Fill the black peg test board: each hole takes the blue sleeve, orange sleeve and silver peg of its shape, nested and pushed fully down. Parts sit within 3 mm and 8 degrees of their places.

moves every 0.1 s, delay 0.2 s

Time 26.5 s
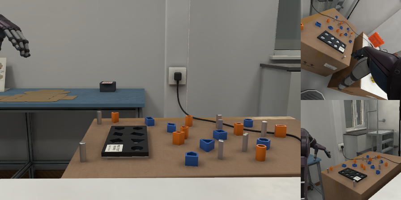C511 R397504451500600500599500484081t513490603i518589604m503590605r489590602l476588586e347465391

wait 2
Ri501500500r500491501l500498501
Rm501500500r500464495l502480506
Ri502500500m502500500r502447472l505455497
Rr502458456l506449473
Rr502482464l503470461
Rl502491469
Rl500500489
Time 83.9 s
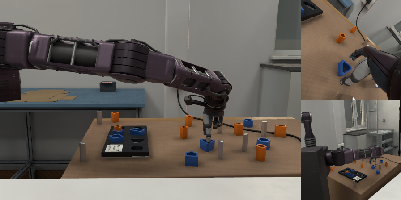C511 R546568456500600500517500598067t512500604i520579606m506579605r492534555l482533550e487507405

R499511500
R498514500t500505500i500496500m500495500
R498512500t500505500i500494500m500495500
Rt500505500m500495500
Rt500505500i500495500m500495500
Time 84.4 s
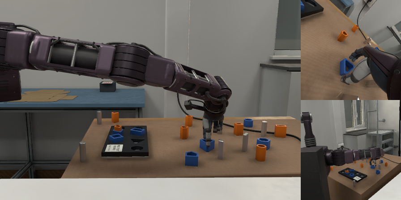C511 R546572456500600500517500598056t512505604i519574605m506573605r492534555l482533550e487509406

Rt500505500i500495500m500495500
Rt500504500i500495500m500495500
R499500500t500504500i500495500m500495500
Rt500504500i501495500m500495500
Rt500499500i500495500m499500500
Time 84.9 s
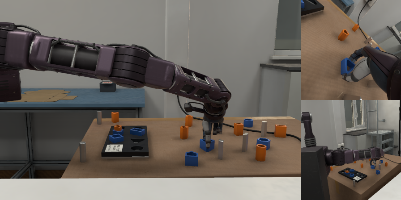C511 R546573456500600500517500598041t512512604i519566605m506565605r492534555l482533550e487510406

Rt500503500i500499500m500499500
Rt501509499i500498500m500497499r500500498l500500498
Rt501513498i500497499m500495498l501500498
R498493500t501510499r500500497
R498483501t501510499i499495499m500494499l501500498e501489496
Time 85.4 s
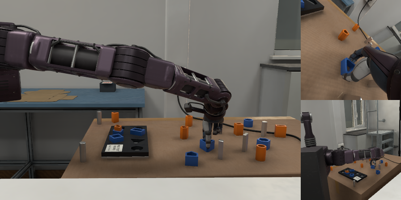C511 R546574456500600500517500598038t513514604i520564605m505564605r492534554l482533549e487510407

R492471501r500500498e500481486
R482464502r500500498l500500498e496474475
R467466503t500509499r500500498l500500498e492476463
R453477505
R443489506500499500500i500496500m500495499r500500498l500500498
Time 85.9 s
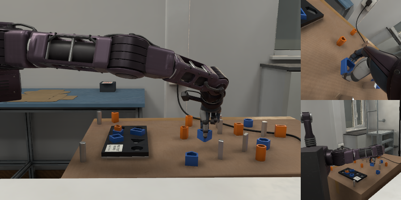C511 R542563456500600500517500598037t513513605i520564605m506563605r492534551l482533546e486504401

R440496507l500501498
R438499507500499501500r499501498
R439500507500499501500
R439500507
R439499507
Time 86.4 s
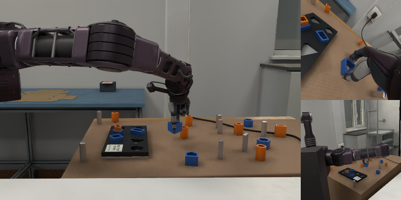C511 R514559460501600500517500599038t513513605i520563605m506563605r491534548l482534543e478499382

R443503506500499501500r500501500l500501500
R451510505
R466517504
R481520503
R493517502
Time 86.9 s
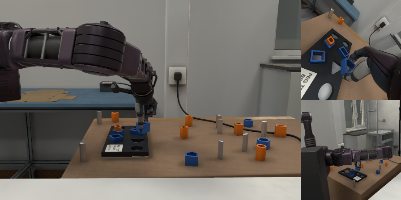C511 R491562462501600500516500599038t513513605i520563605m506563605r491535548l482535543e475501377

hold
hold
hold
hold
hold
hold
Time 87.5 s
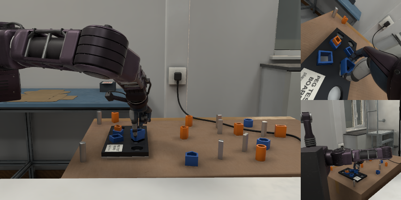C511 R489567463500600500515500599038t513513605i520563605m506563605r491535548l482535543e476502378

R500500501
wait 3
R499501500
R499503500
R499504500500499500500
R499505500
R499506500
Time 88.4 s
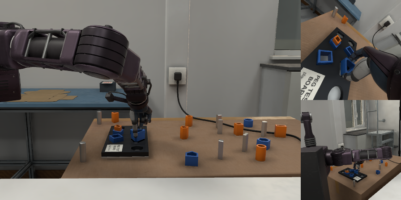C511 R489568463500600500515500599038t513513605i520563605m506563605r491535548l482535543e476502378

R499507500
R499508501
R499509501
R499506501
Rt501509499
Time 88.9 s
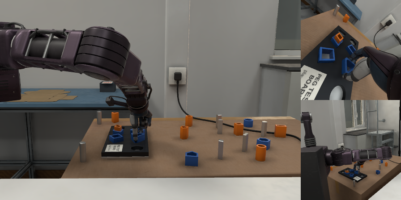C511 R489571462500600500515500599038t513513605i520563605m506563605r491535548l482535543e476503379

R499501500
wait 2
Rt501505500i500498500m500498500
Rt499500500i500499500m500499500
Rt500498500i500502500m500502500
Rt500496500i500504500m500504500
Rt500494500i500508500m500508500r500500501l500500501
Rt500496500m500508500l500498502
Rm500507500r500499505l500499502
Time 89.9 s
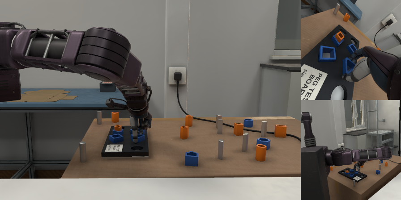C511 R489572462500600500515500599042t513511605i520565606m506565605r491535548l482535543e476503379

Rt500501500i500501500m499505500l501498503
R499494501t500501500i500499500r500499503
R499484501500501500500r500500502l501499502
R503471500500503500500m500499500r500500502
R510460497500506500500m500497500l500500502
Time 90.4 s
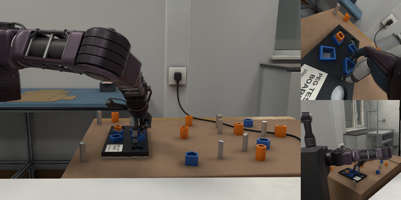C511 R489571462500600500515500599052t513508605i520571606m505574605r492534553l482532547e476502378

R522460492500509500500r500500502
R536469487500510500500r500500501
R548482483500511500500
R554492481500511500500l500501501
R556497480500511500500
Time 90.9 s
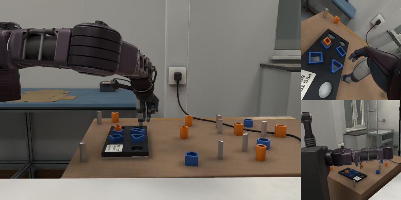C511 R496557460500600500525500597051t513508605i520571606m505572605r492534555l482532549e473501374

R556499480500511499500
R556499480499511499500
R555500481499511499500
R555500481499511499500
R556500480500511499500
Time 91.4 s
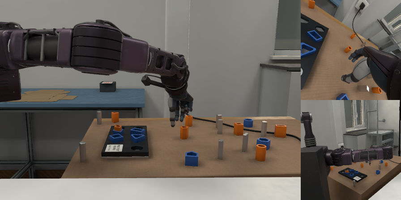C511 R522554450499600500541500591051t513508605i520571606m505572605r492534555l482533550e474500376

R552503481500511499500
R546509484500510499500
R533515489499508499500
R518519494499505499500e508499516
R505516498499503499500e504497508
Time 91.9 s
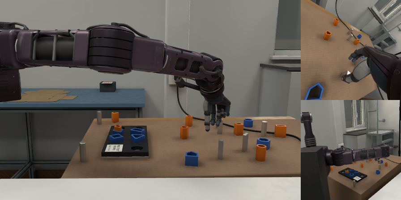C511 R547556440499600501556500583051t513508605i520571606m505572605r492534555l482533550e480501386

Re501496502
hold
R499499501500500499500
hold
hold
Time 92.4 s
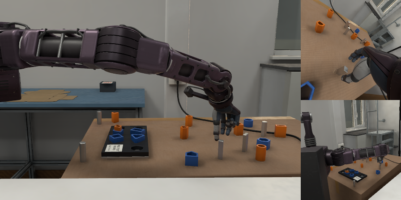C511 R552561439500600500560500580051t513508605i520571606m505572605r492534555l482533550e482501390

hold
hold
R498499500
hold
R498499500
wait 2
R498505500500501500500t500511500i500489500m500488500
R498511500
R498513500500501500500t500511500i500489500m500488500
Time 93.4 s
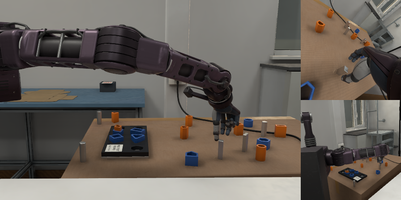C511 R552562439500600500560500580050t513508605i520570606m505571605r492534555l482533550e482501390

R499511501t500504500m500495500
R499506501t500504500m500497500
Rt500504499i500497499m500498499
Rt500502500i500499500m501499500
hold
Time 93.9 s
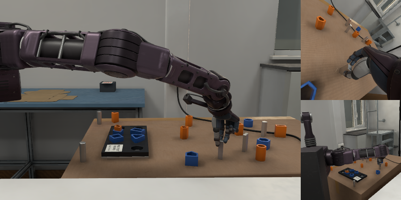C511 R552567439500600500561500579024t513521605i520557606m505557605r492534555l482533550e483502391

hold
Rt500505500i500494500m500495500
Rt500506500
Rt500506500i500493500m500495500
Rt500506500i500493500m500495500
Rt500501500i500498500m500495500
Rt500505498i499497498m500498499
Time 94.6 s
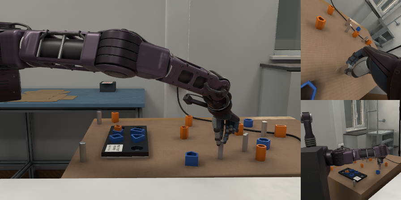C511 R552567439500600500561500579012t513527605i520551606m506552605r492534555l482533550e483502390

Rt501511497i498495498m499498498r500500498l500500498
hold
R498493501r500500497l501500498
R498483501t501508497m500496498l501500498
R494468503500499500500
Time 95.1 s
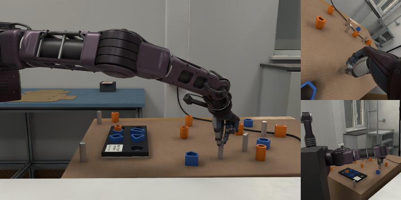C511 R552567439500600500561500579010t512528605i520550606m505551605r492534554l482533549e483502390

R488456507500498500500r500500498l500500498
R477453514500497500500
R464460522500497500500
R454474527500497500500m500497499r500501498l500501499
R448487531500497500500
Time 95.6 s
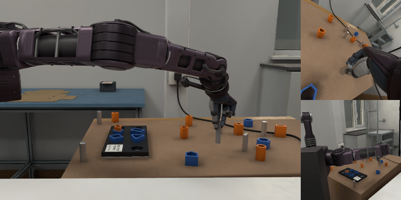C511 R548552441500600500560500580010t512527604i520549606m505551605r492534551l482533546e480498386

R445495533500497501500e494498491
R445499534500497501500e497496496
R446500533500497501500
R449500531500497501500
R457500526
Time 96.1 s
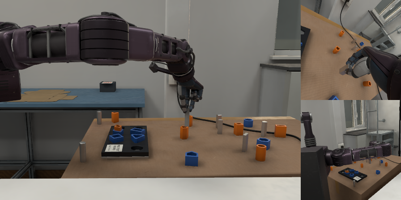C511 R525546455501600500556500583010t512527604i520549606m506551605r492535549l482534545e477496380

R468500520500498500500
R480500512
R490499506
hold
hold
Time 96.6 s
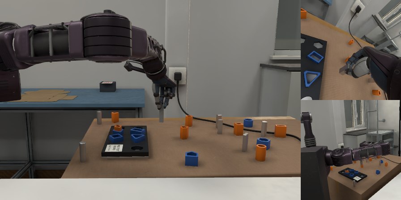C511 R508546467501600500553500585010t512527604i520549606m506551605r492535549l482534545e478495382

hold
hold
hold
B497503500
B488510500
B478519500
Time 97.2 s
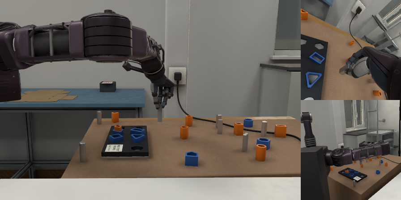C511 R507546467500600500553500585010t512527604i520549606m506551605r492535549l482534545e478495382

B474522500
B479518500
R500500500t502508498l500500499
R506504500500500501500
hold
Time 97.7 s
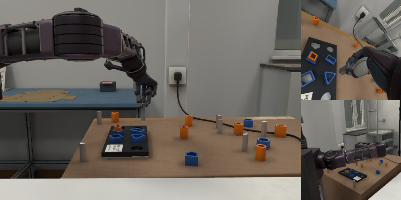C511 R492544466501600500553500585010t512527604i520549606m506551605r492535549l482534545e466495382

hold
hold
hold
hold
hold
